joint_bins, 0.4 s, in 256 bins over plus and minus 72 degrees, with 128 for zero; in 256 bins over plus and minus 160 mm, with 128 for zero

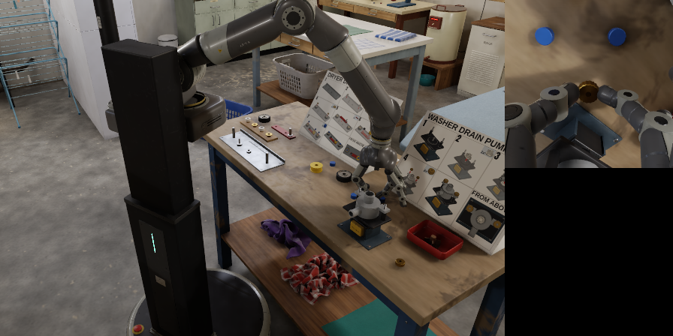R joints 73 57 10 87 -25 43 5, 304 -558 70, 0 0 -100, 29 -96 0, 19, tips 0 -23 175, 30 95 176, 0 19 177, -30 95 176. Torso joints 924. Base. Camera -867 -898 866, 70 49 -51, 56 -83 -2

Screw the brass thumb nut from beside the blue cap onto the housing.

135 120 135 133 121 133 101 6 128 128 128 128 128 128 128 128 128 128 128 128 128 128 128 128
